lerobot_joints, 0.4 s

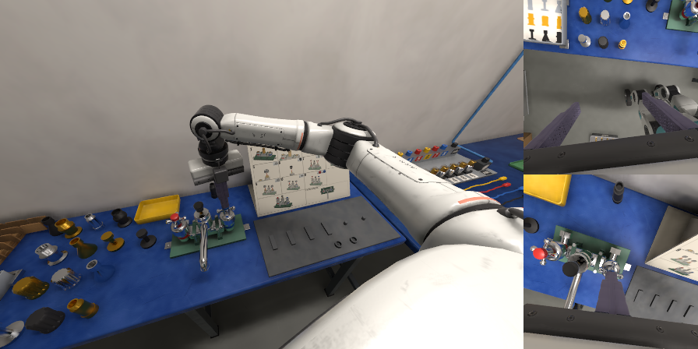R joints 82 27 -78 86 -98 97 -118, 509 -120 158, 1 0 -100, -8 -100 0, 0. L joints 111 80 -81 122 -70 113 -134, 318 360 312, 0 0 -100, 0 -100 0, 128. Torso joints 373. Base. Head -30 40. Camera 142 -42 572, 66 -38 -64, -50 -87 0
{"right_j1.pos": 81.7, "right_j2.pos": 26.5, "right_j3.pos": -78.2, "right_j4.pos": 85.7, "right_j5.pos": -98.2, "right_j6.pos": 97.2, "right_j7.pos": -117.6, "right_grip.pos": 0, "left_j1.pos": 111.1, "left_j2.pos": 80.2, "left_j3.pos": -80.8, "left_j4.pos": 121.8, "left_j5.pos": -70.0, "left_j6.pos": 113.0, "left_j7.pos": -133.9, "left_grip.pos": 100, "t1.pos": 373.0, "forward.pos": 0.0, "left.pos": 0.0, "turn_left.pos": 0.0, "pan.pos": -29.9, "tilt.pos": 40.1}

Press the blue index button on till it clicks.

{"right_j1.pos": 80.3, "right_j2.pos": 26.2, "right_j3.pos": -79.2, "right_j4.pos": 84.7, "right_j5.pos": -99.2, "right_j6.pos": 95.7, "right_j7.pos": -118.3, "right_grip.pos": 0, "left_j1.pos": 111.0, "left_j2.pos": 79.7, "left_j3.pos": -81.0, "left_j4.pos": 121.2, "left_j5.pos": -70.2, "left_j6.pos": 113.0, "left_j7.pos": -134.0, "left_grip.pos": 100, "t1.pos": 371.9, "forward.pos": 0.0, "left.pos": 0.0, "turn_left.pos": 0.0, "pan.pos": -29.7, "tilt.pos": 40.0}
